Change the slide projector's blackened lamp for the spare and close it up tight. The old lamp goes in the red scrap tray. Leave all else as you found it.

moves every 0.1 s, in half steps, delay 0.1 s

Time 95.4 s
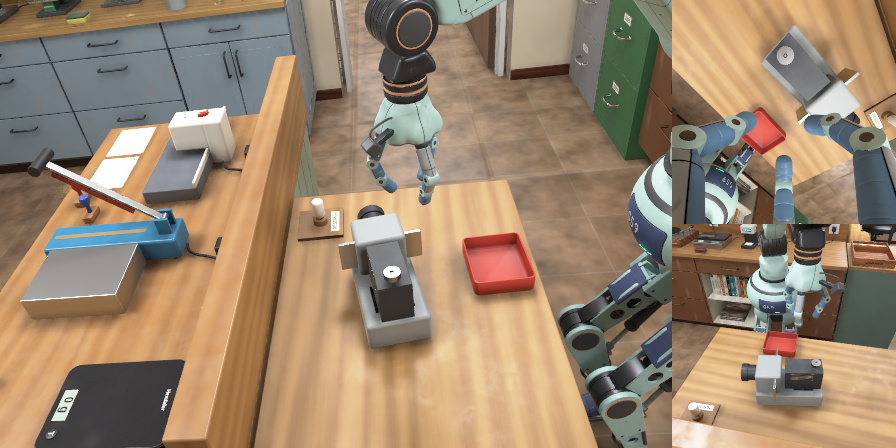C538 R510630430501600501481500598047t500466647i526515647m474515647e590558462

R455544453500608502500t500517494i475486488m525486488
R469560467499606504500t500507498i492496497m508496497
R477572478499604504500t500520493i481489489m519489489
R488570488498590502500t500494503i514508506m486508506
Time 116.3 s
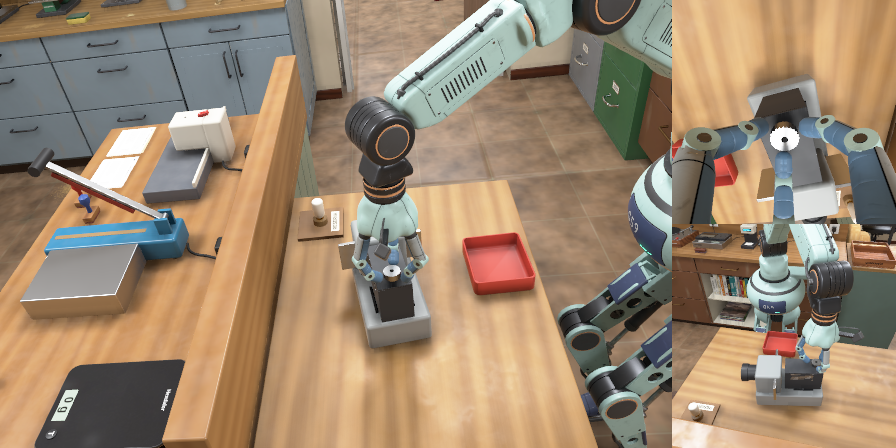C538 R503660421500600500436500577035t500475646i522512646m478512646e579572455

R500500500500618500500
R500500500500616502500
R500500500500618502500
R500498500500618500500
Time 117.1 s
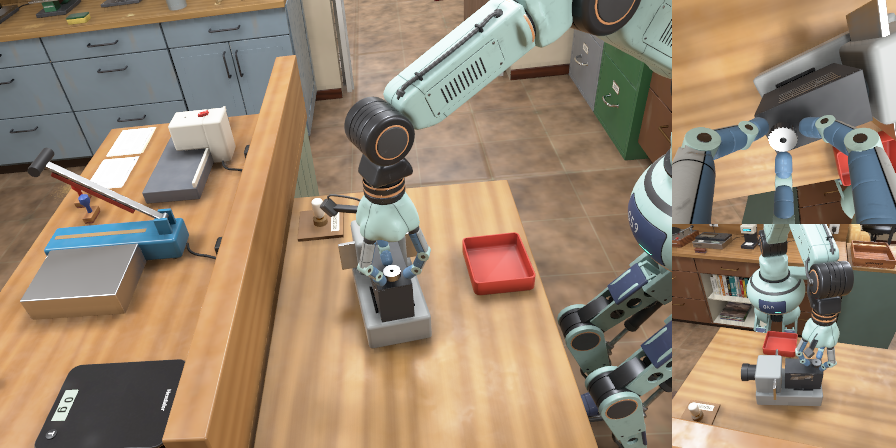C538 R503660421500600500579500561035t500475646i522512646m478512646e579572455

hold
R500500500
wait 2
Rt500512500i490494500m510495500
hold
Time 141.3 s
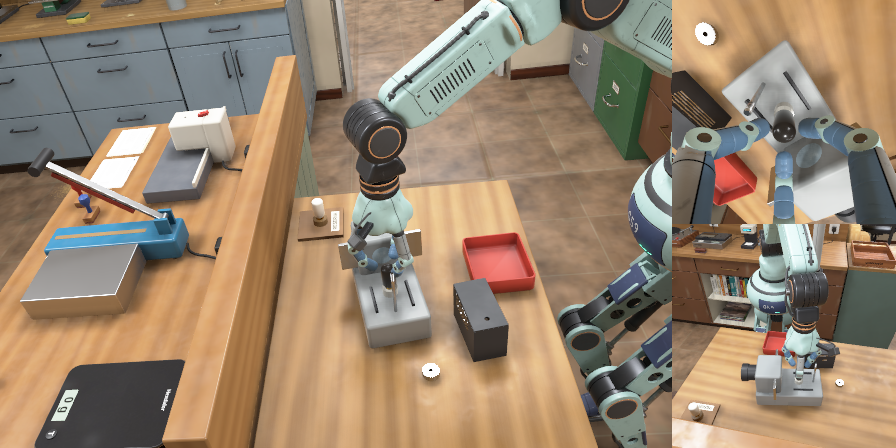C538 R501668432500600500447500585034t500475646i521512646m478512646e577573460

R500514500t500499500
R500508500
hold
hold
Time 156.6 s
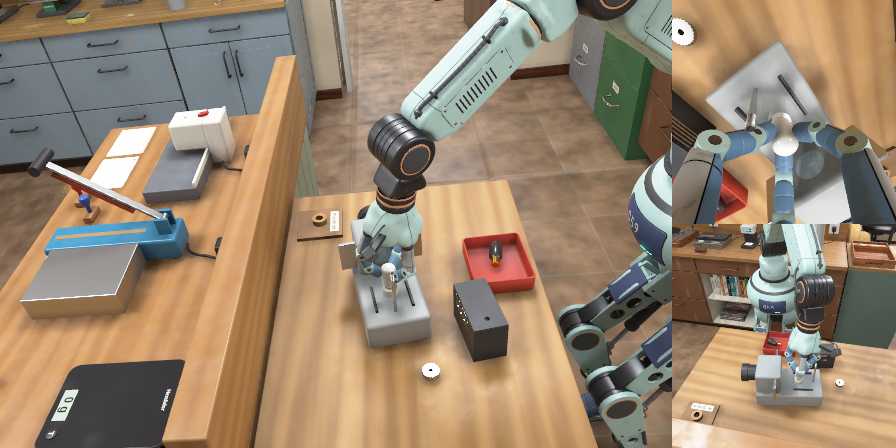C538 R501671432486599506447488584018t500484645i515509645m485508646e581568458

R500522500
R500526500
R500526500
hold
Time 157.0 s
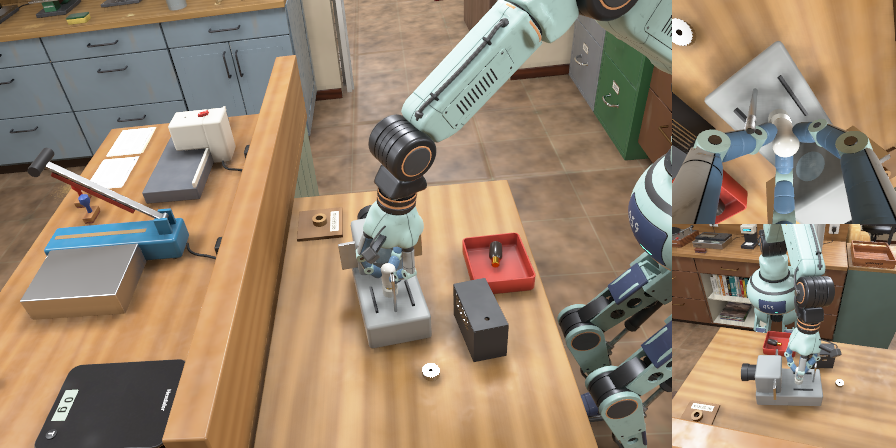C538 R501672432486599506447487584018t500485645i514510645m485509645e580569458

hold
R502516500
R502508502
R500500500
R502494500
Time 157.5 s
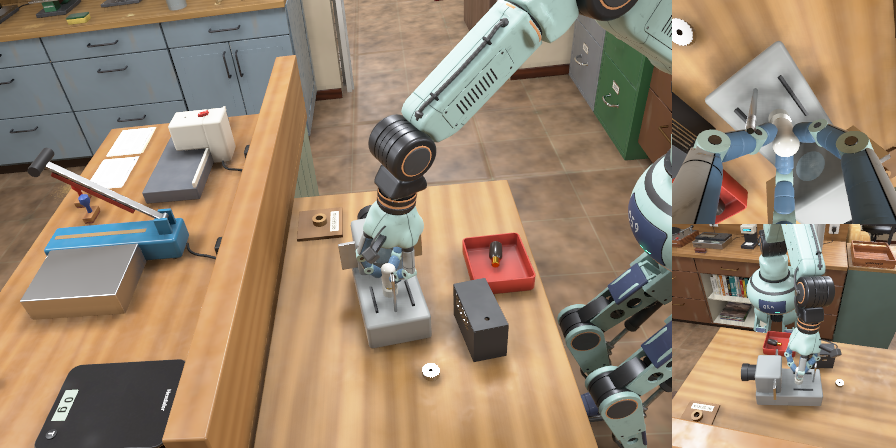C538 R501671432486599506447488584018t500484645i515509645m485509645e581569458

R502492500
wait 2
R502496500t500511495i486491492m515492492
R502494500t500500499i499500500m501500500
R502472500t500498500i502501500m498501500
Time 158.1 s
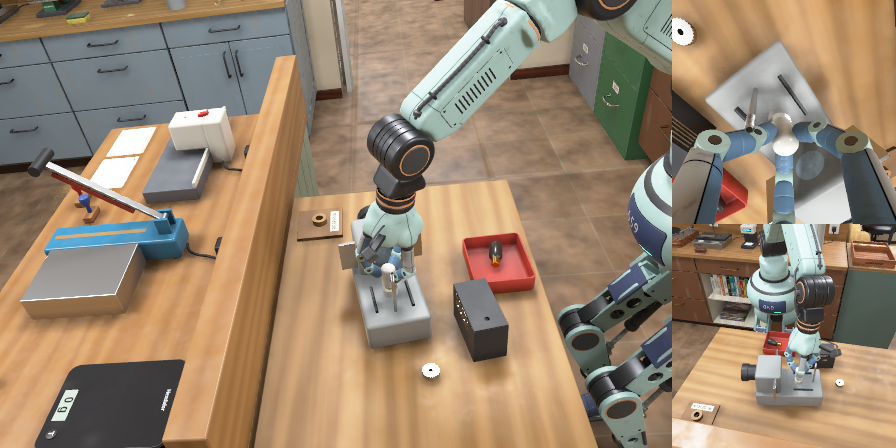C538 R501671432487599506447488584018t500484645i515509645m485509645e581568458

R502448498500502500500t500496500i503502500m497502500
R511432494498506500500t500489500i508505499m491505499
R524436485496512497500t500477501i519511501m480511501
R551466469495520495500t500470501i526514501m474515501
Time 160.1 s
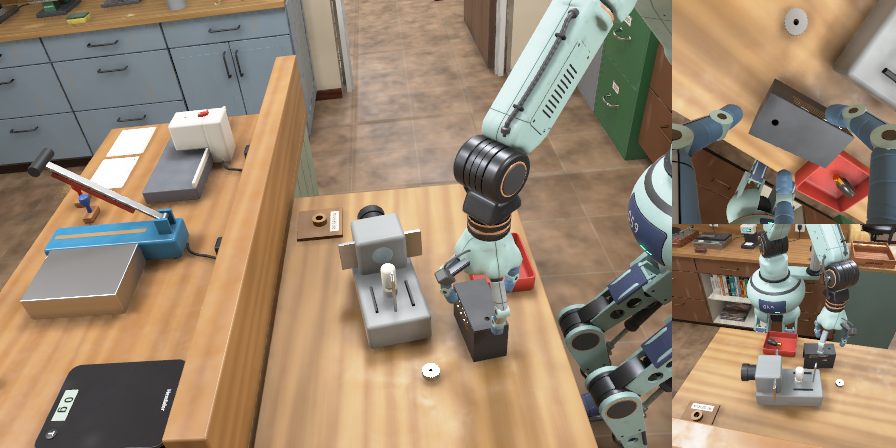C538 R538676411500600500487500599087t500448647i545526647m455526647e593559452

R500544500
R500536500
R500522500
hold
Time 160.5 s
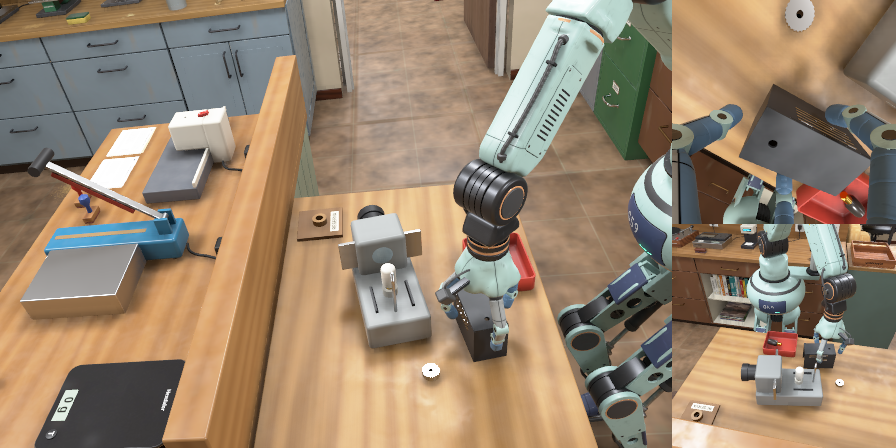C538 R538684411500600500487500599087t500448647i545526647m455526647e590563450

hold
hold
Rt500512500i490494500m510494500
hold
Rt500512500i490494500m510494500
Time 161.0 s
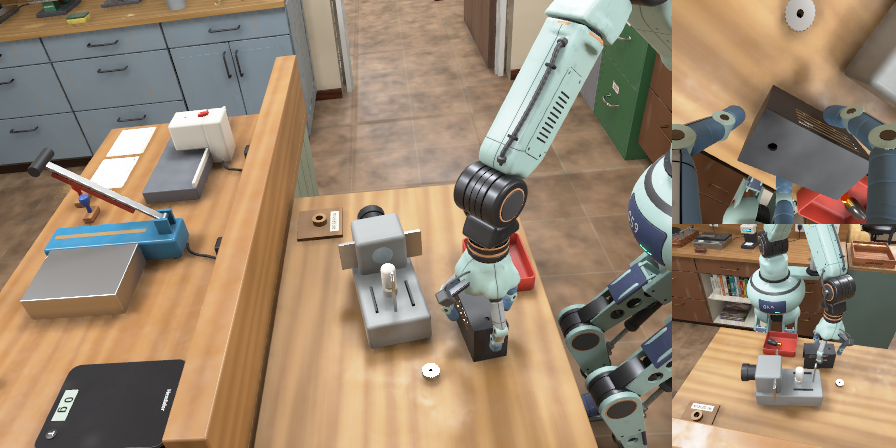C538 R538684411500600500487500599072t500457647i538522647m462522647e590563450

Rt500512500i489494500m510494500
Rt500512500i493496500m511494500
Rt500501499i497498499m503498499
Rt500502498i492496497m508496497
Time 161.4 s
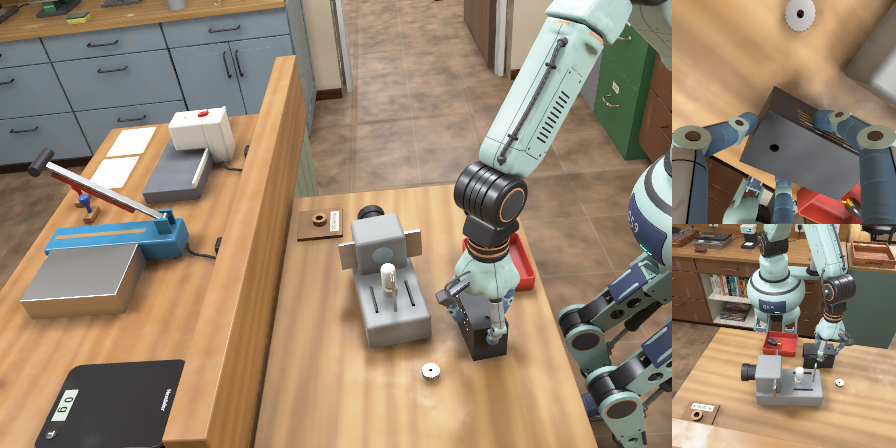C538 R538684411500600500487500599060t500465647i535519648m466519648e590563450

Rt500505497i486493495m512494495
R500488500t500507498i486495496m513495496
R500464500m512496497
R498438500
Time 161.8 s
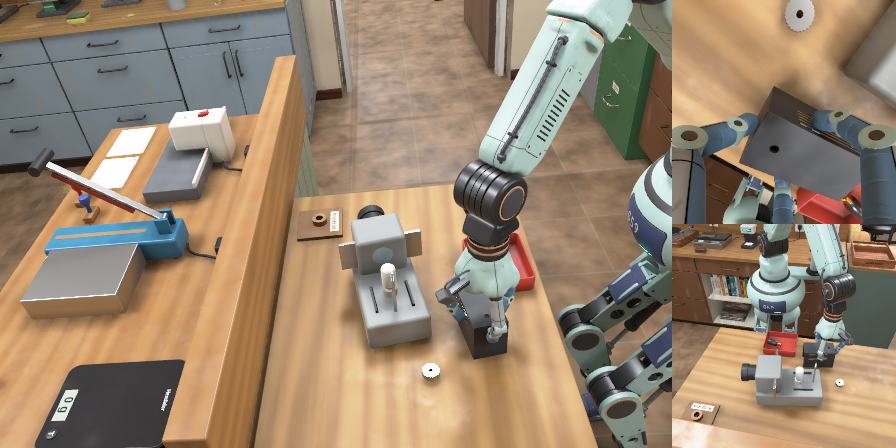C538 R538681411500600500487500599058t500465646i534518646m467518646e591561451

R496418501m513497497
R485408506
R474410510
R459416514
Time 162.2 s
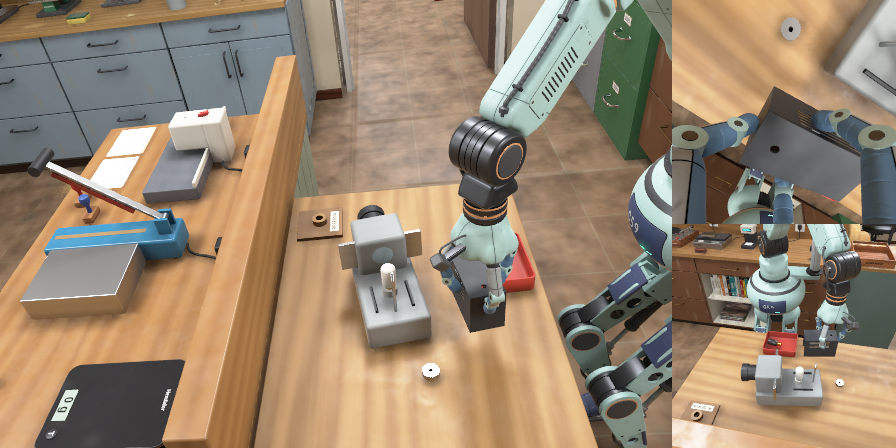C538 R536664412500600500487500599058t500465646i534518646m467518646e595556454

R445426518
R432436524
R423450527500502500500
R417460530
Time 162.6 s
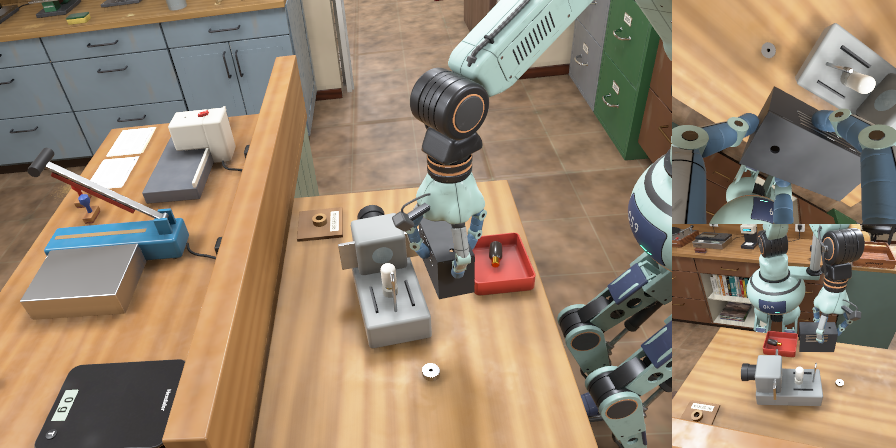C538 R521648417500600499487501599058t500465646i534518646m467518646e592557457

R417468530
R423480527t500505499i487496497m514497497
R440496521
R462504512
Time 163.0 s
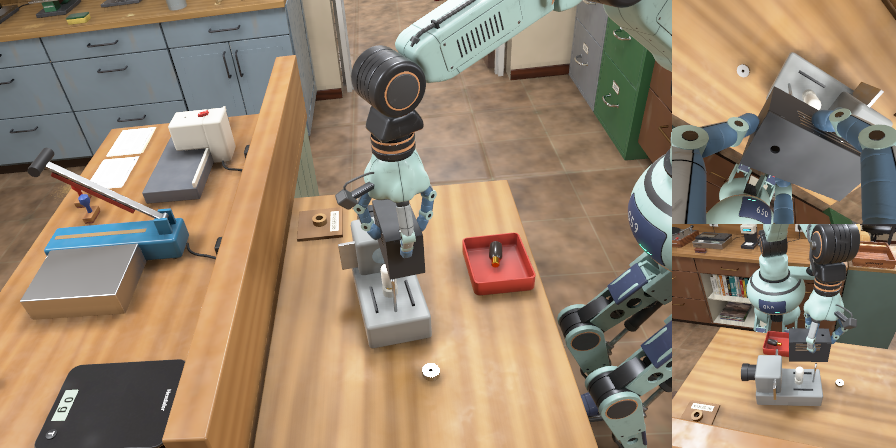C538 R506643422500600499487501599058t500465646i534519646m467519646e585564457

hold
Ri486497497
hold
Rt500504499m513497497
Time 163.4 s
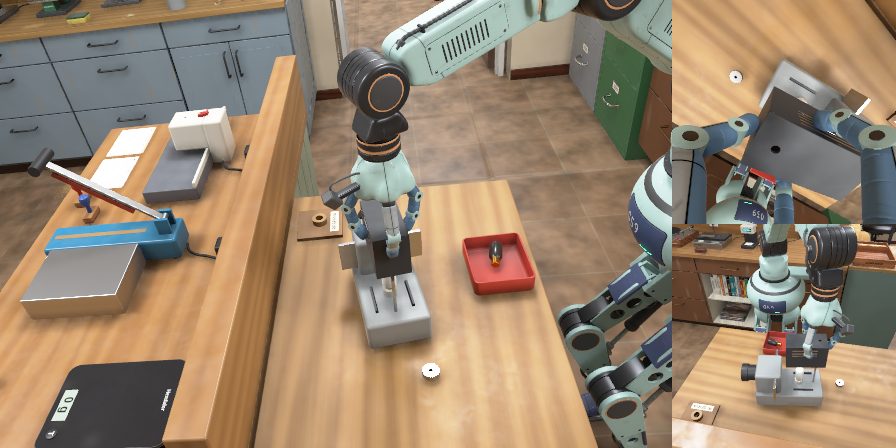C538 R503644423500600500487500599058t500466646i534519647m467519646e581568457

R500510500502502500500
R498530500
R498552500502502502500
R500570500
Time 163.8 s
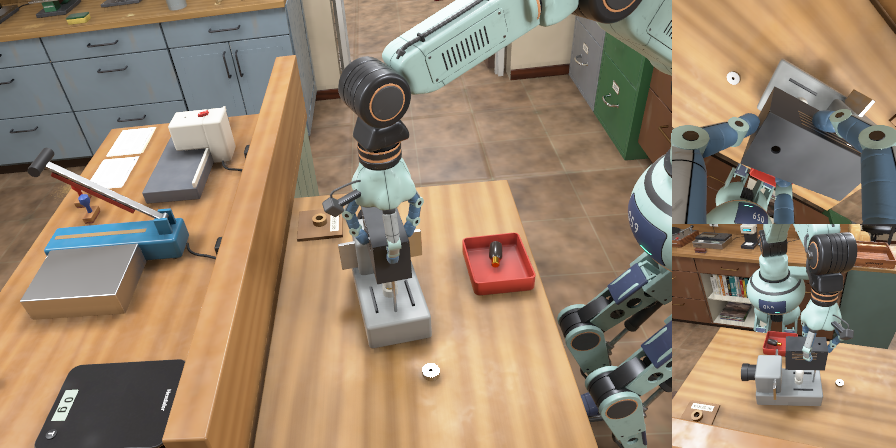C538 R502648423500600500488500599058t500466646i534519647m467519646e581569456

R502572500m514497497
R500562502
R500548502t500503499m514498496
R500528500
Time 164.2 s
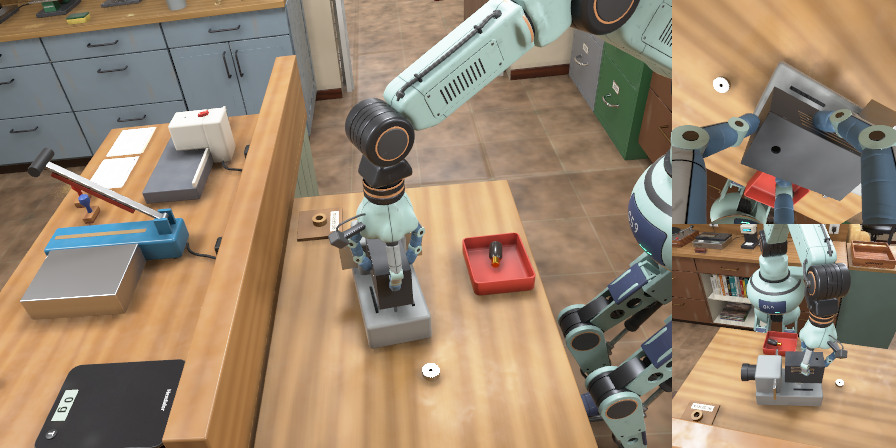C538 R502664423499600501489499599059t500466646i534519647m467519647e578573455

R500514500
R500512500i486497497
R500514500
R500514500
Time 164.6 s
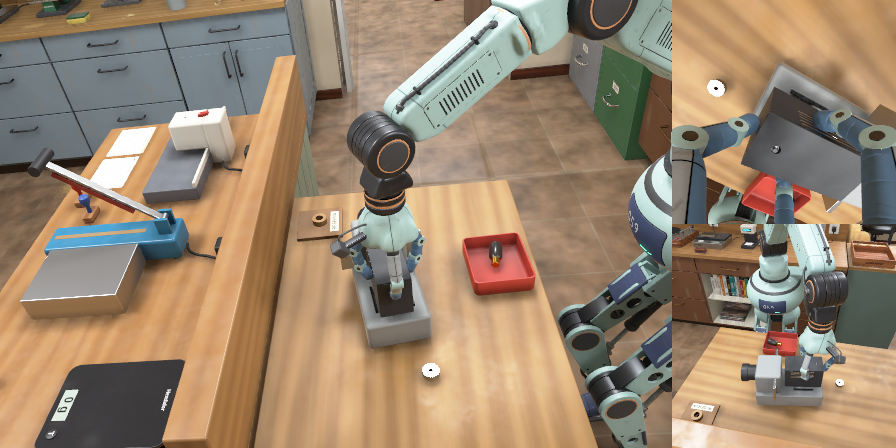C538 R502667423499600501489499599059t500466646i534519647m467519646e577574455

R500512500
R500510500
R500506500
R500502500t500502500
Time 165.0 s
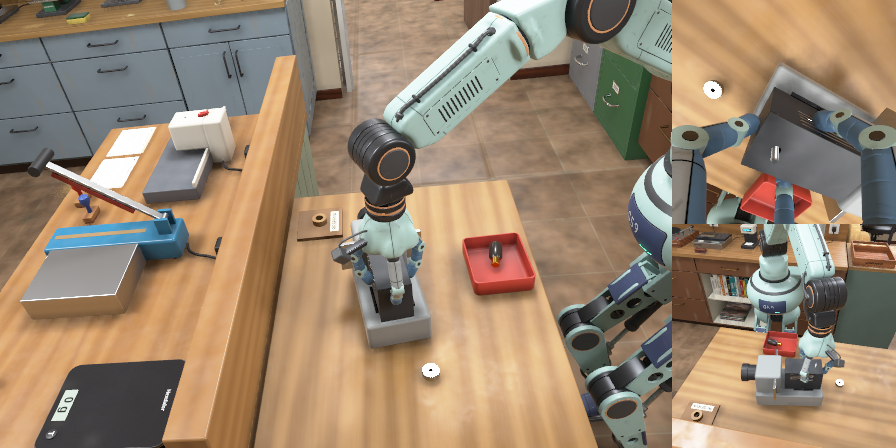C538 R502669423499600501489499599059t500466646i534520647m467520646e577575455

hold
Ri485497496
hold
Rt500501500i493499499m507499499
R500500500t500500499i500500501m501500500
Rt500498500i502501500m498501500
Rt500496500i503502500m497502500
R500486500t500490500i506504499m493504500
R500462500t500491500
R500438498500488500500i503501500m497502501
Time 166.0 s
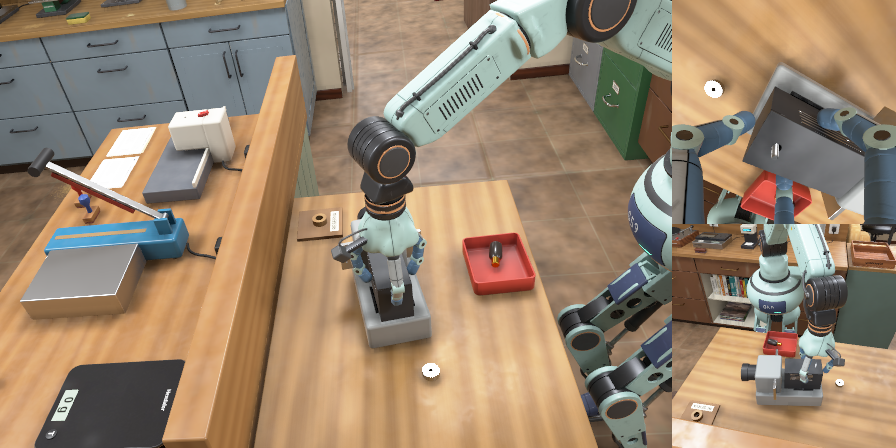C538 R502667423499600501489499599071t500459646i539523647m462522646e577574455

R502426498500466498500t500497501
R506424489500438498500i499500500m501499500
R510438475500414498500i499500500
R519464456502400498500
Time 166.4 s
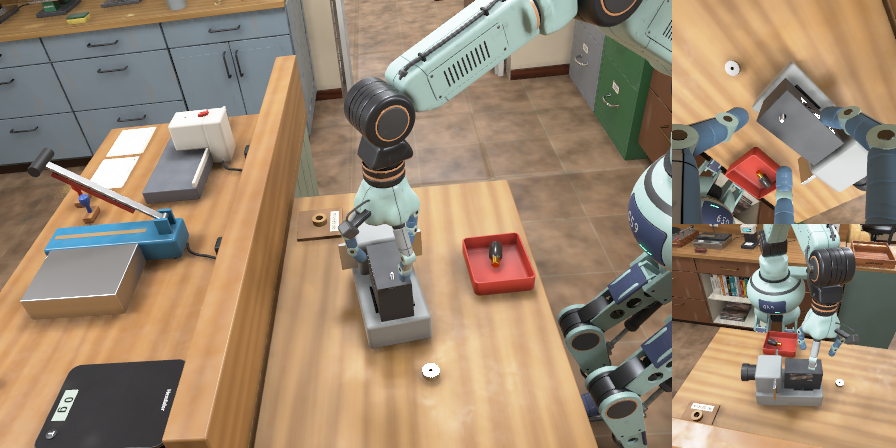C538 R503652421499600500457499590077t500454647i540523647m460523647e580570456

R527494439502394498500
R531520430500394498500
R531542426500392498500
R528560435500394498500
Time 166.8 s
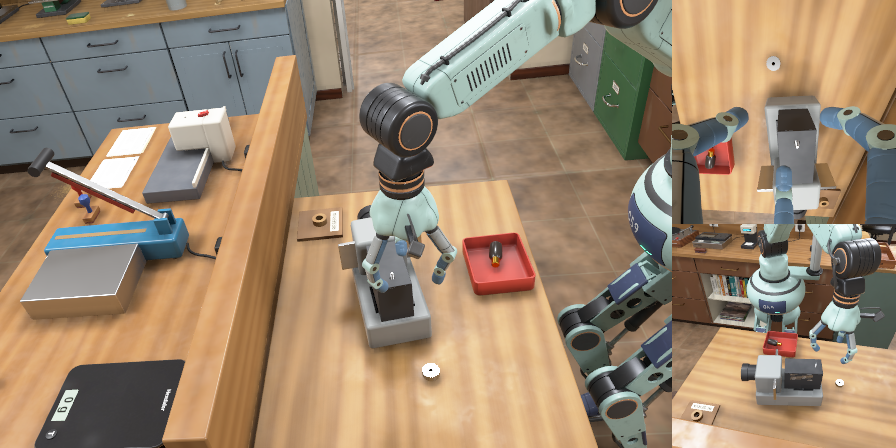C538 R509652408499600501406499533076t500454647i540523647m461523647e583569451

R522574451500394498500
R513586468500394498500
R509594479500396498500
R504588488498406500500
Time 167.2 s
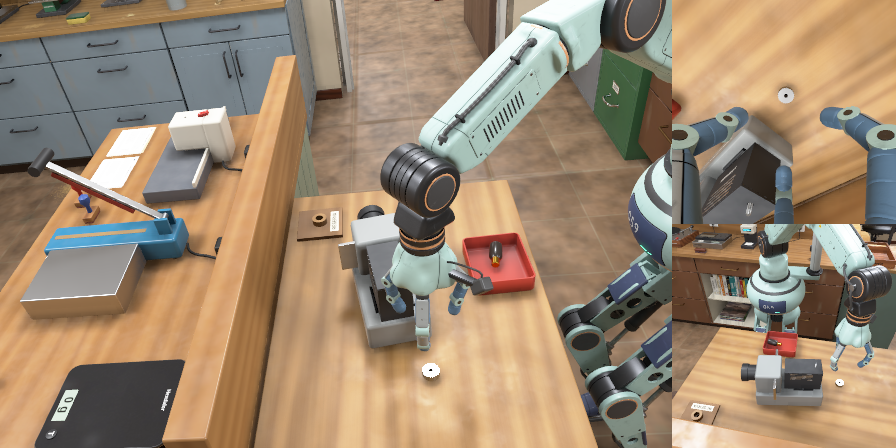C538 R514669399500600501410500456076t500454647i540523647m461523647e582575444

R503572496498424500500
R502548500500450500500
R500522502500478500500
hold
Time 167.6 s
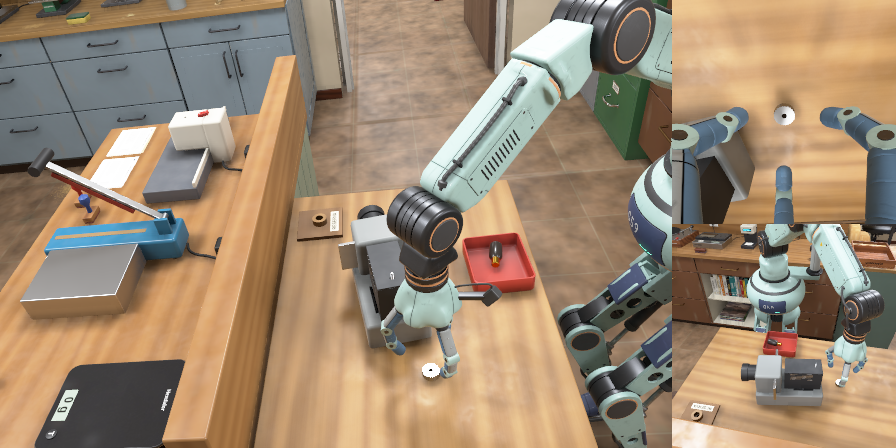C538 R514682398500600500441500419076t500454647i540523647m461523647e579581442

hold
hold
R500516498t500512500i490494500m510494500
R500534498
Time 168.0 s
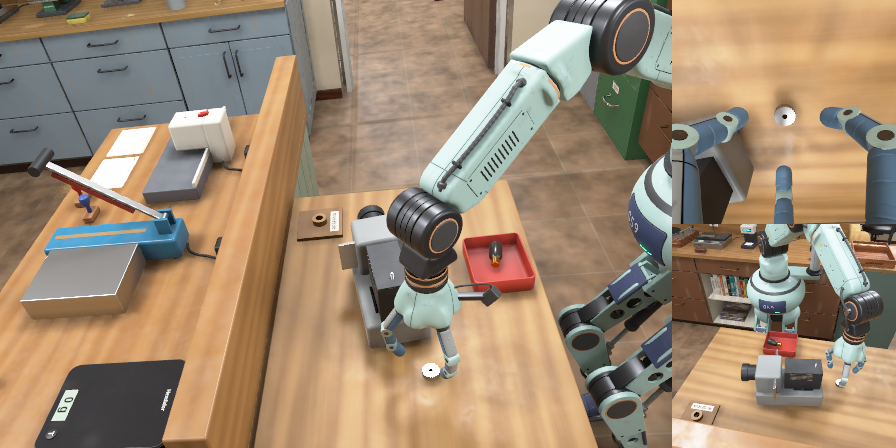C538 R514683398500600500441500419075t500454647i540523647m461523647e578581442

R500542500t500513500i490494500m510494500
R500542500t500506500i491495500m505497500
R500536500t500506500i495497500m505498500
R500530500t500501500i498499500m502499500
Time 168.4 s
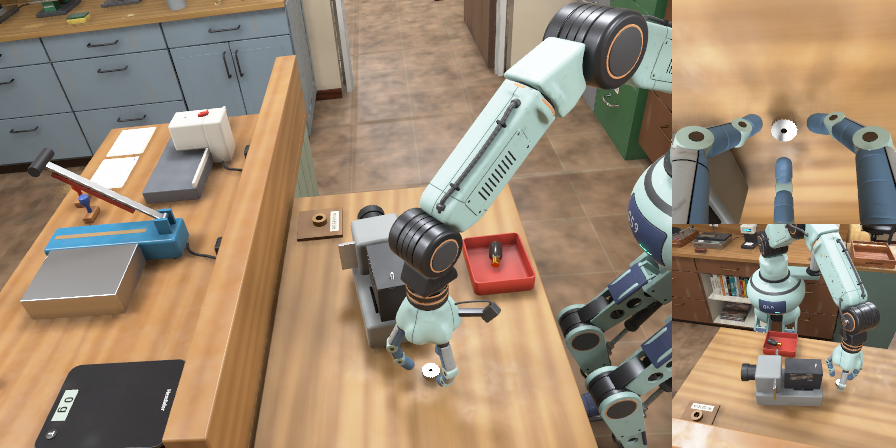C538 R514692397500600500441500419048t500469647i528516647m472516647e577585440

R500518500t500505498i496497498m505497498
Rt500501500i498499500m502499500
Rt500504499i496498499m504498499
Rt500506498i493496498m507496498
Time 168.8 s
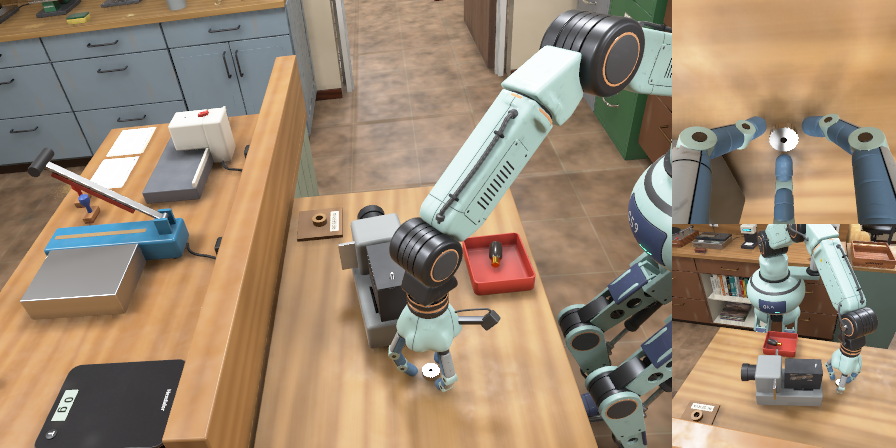C538 R514695397500600500441500419040t500472646i524514646m476514646e576588440

Rt500505500i496498500m504498500
Rt500509501i492495501m508495501
Rt500508502i493496502m507496502
Rt500509501i491495501m509495501
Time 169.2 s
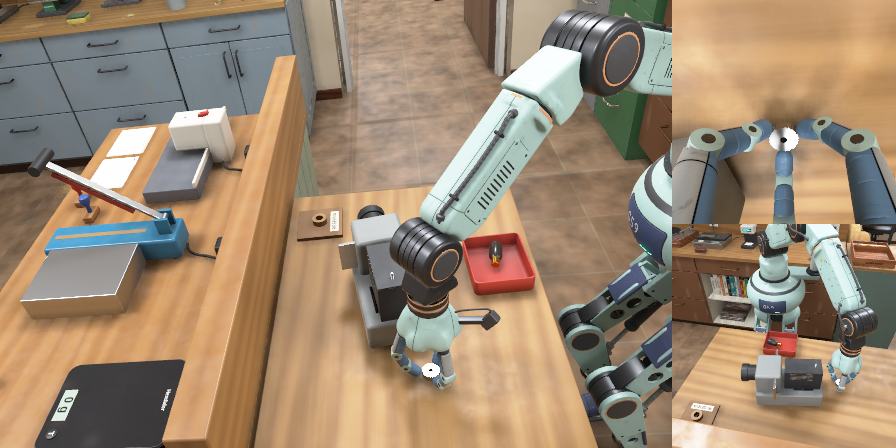C538 R514695397500600500441500419025t500480646i518510646m482511646e576588440

Rt500502498i497498497m503498497
Rt500507494i489493492m510494492
Rt500513491i482489487m518490487
Rt500514492
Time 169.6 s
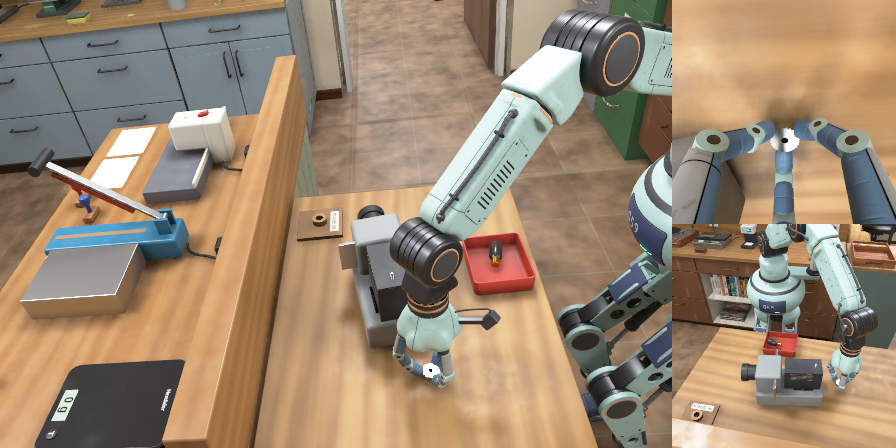C538 R514695397500600500441500419020t500482645i516509646m484509645e576588440

R500496500500496500500m517491491
R500476500500484500500t500513494
R500450500500466500500m516492491
R500426502500436500500
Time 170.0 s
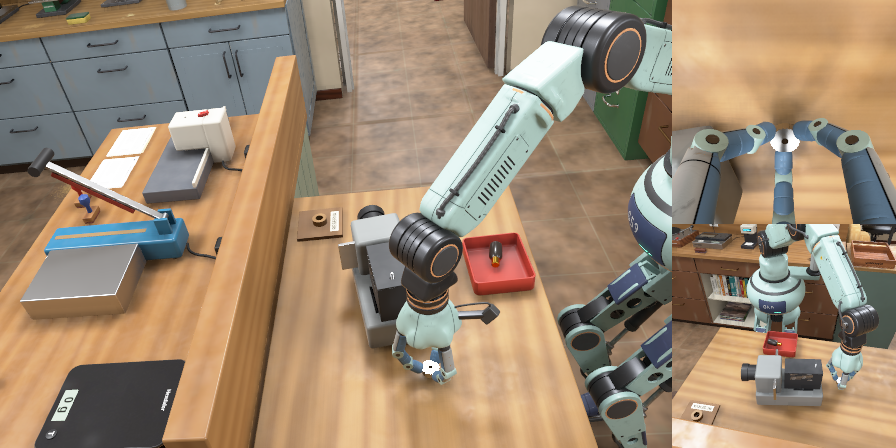C538 R514689397500600500452500412020t500483645i516509646m484509645e577585441

R499414506500410500500
R496408512502398500500
R491414519502398498500
R486418528502398498500
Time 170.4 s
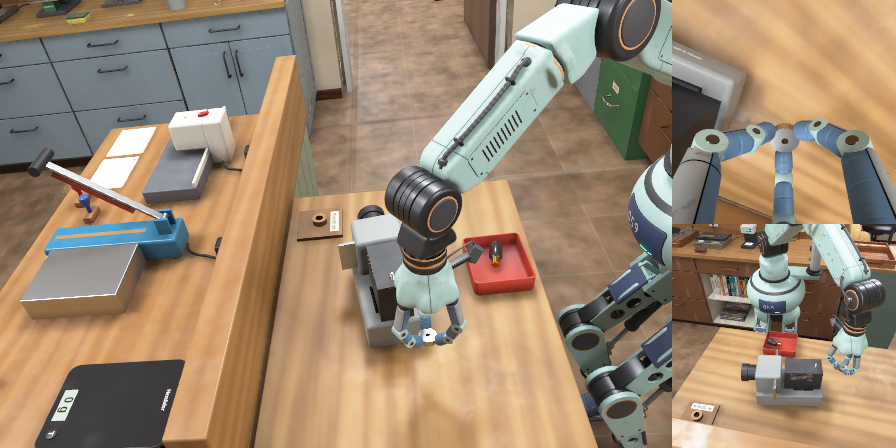C538 R513673399499600500512500401020t500483645i516509646m484509645e580577443

R482422536500398498500
R481426544500398498500
R476430555502394500500
R473438559502396500500
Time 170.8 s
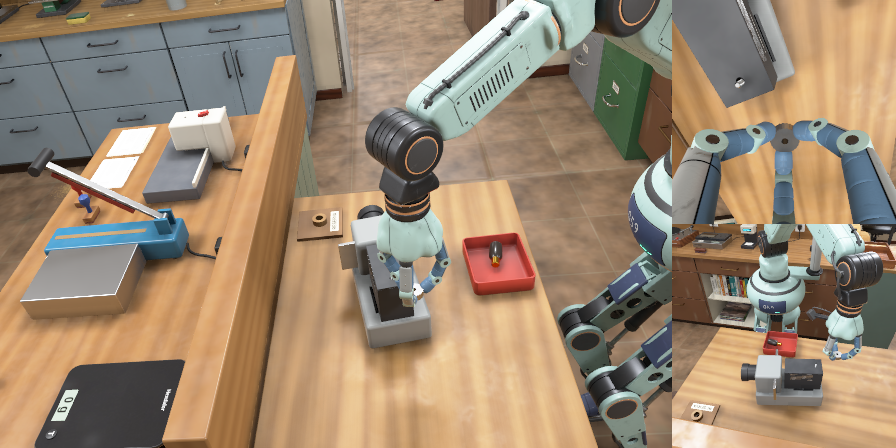C538 R509656408500600500578500438020t500483645i516509646m484509645e582571449

R473446559502398500500
R476466549500404500500
R482484536500416498500
R489496521502448498500
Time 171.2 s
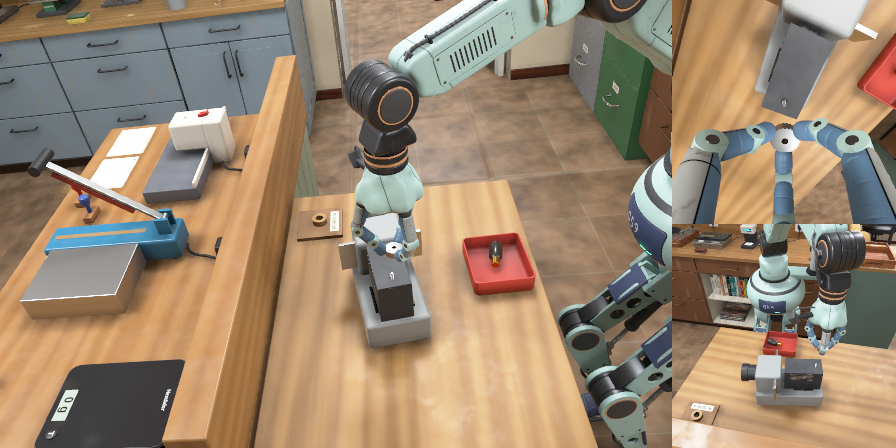C538 R504646419500600499600500506020t500483645i516509646m484509645e582568455

hold
hold
hold
R500516500
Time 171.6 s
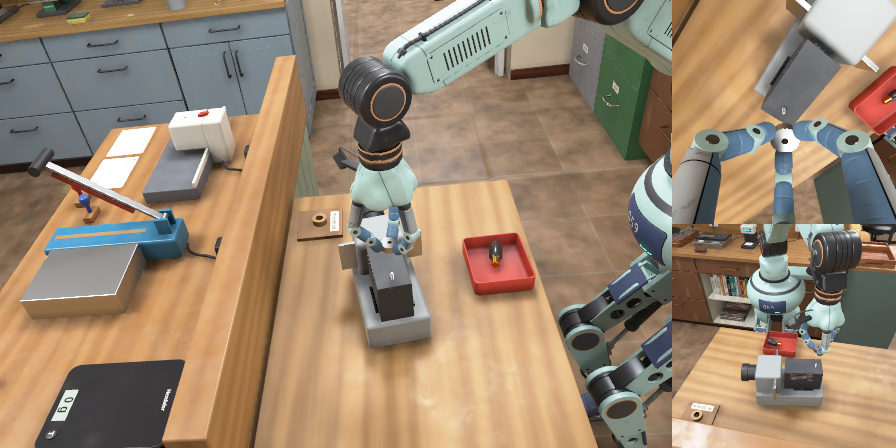C538 R503646421500600500598500521020t500483645i516509646m484509645e581569456

R500534500
R500546500i482489489m517493491
R498546500
R500538500500498500500
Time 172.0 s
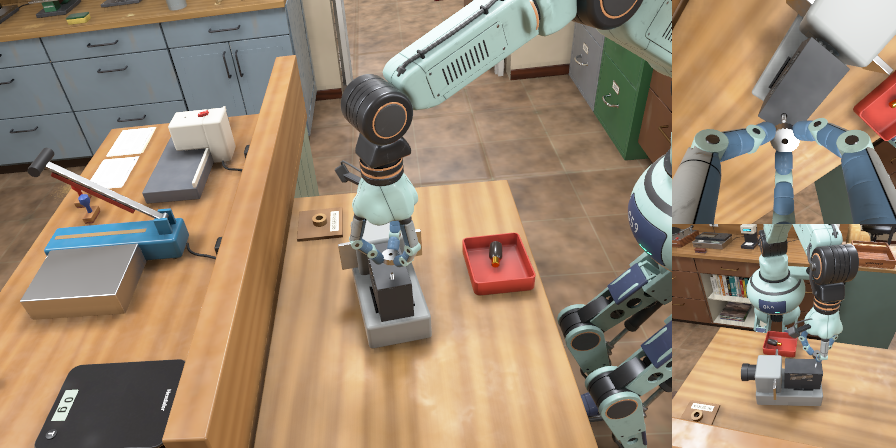C538 R503653421500600500598500521020t500483645i516509646m484509645e580570455

R500526500
R500516500
R500514500
R500512500
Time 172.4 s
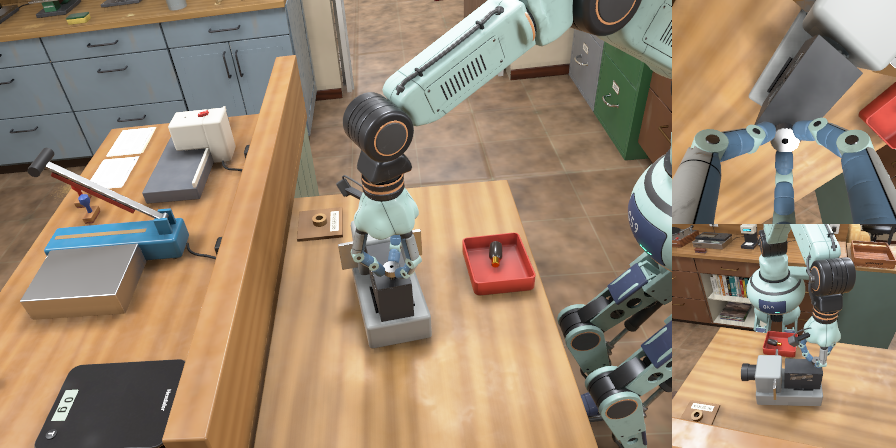C538 R503659421500600500598500522020t500483645i516509646m484509645e579572455

R500510500
R500506500
hold
hold
R500502500500546500500
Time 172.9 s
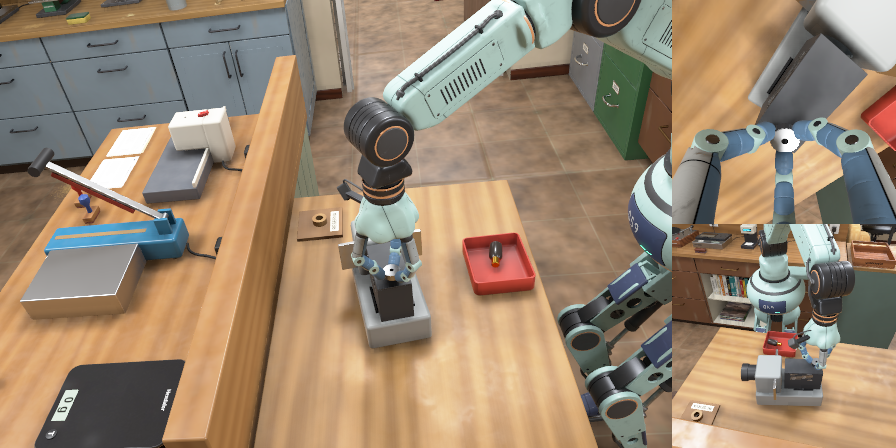C538 R502660421500600500598500521020t500482645i516509646m484509645e578573455

R500502502498594502500
R502504502498610502500
R502502502500614500500
R502502500500612500500
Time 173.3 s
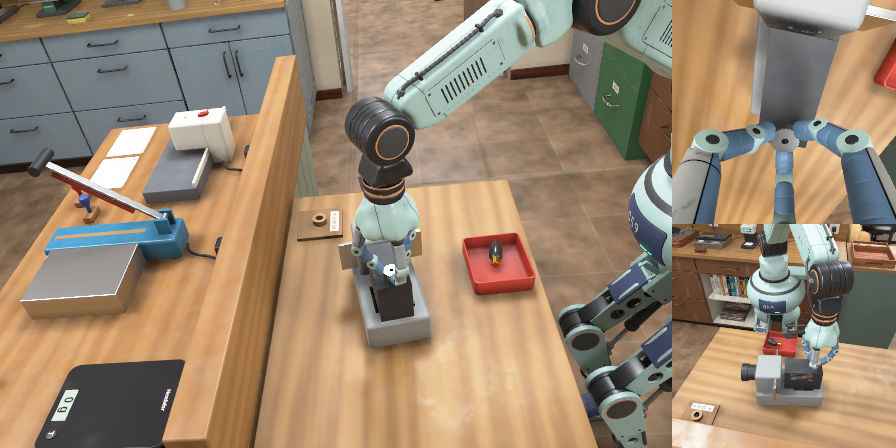C538 R502660421499600500595501468020t500482645i516508645m485509645e579572455

R502504500500612500500
R502502502498614500500i481491489m516492492
R502502500498612500500
R502504500500614500500
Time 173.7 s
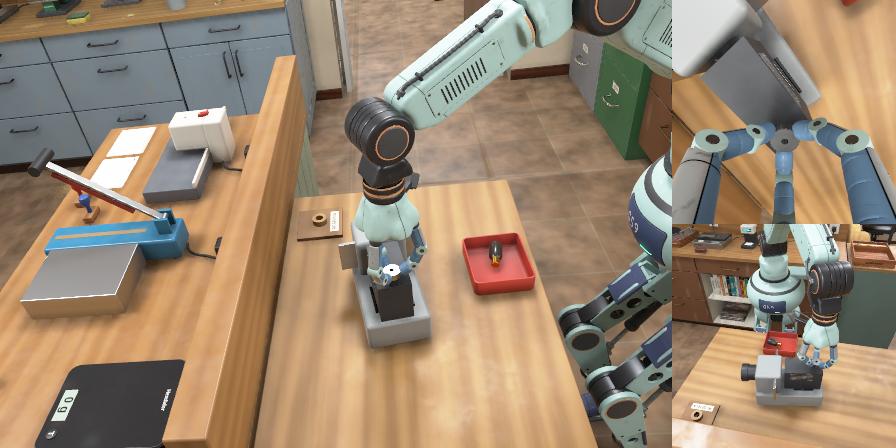C538 R502660421500600500540500409020t500482645i516509645m484509645e579572455

R502502500500612500500
R502502500500612500500
R502504500500612500500
R502504498498612502500
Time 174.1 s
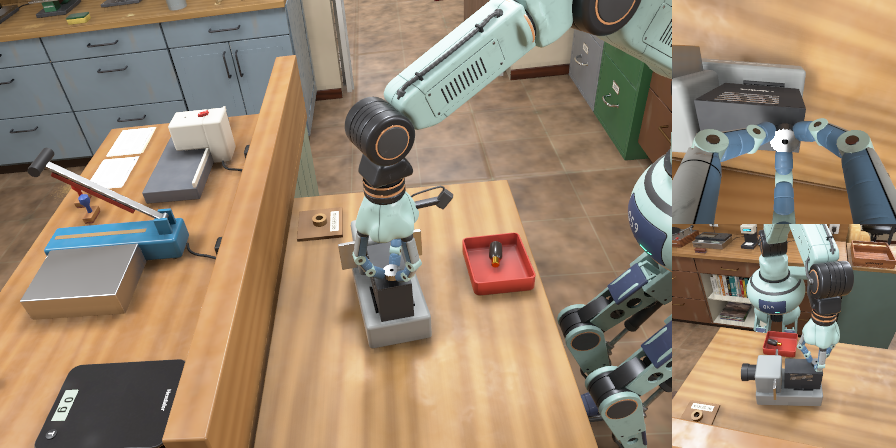C538 R503660421500600500450500413020t500483645i516509645m484509645e579572455

R502502498498612502500
R500502500500612500500
R500504500500612500500
R500502500500610500500
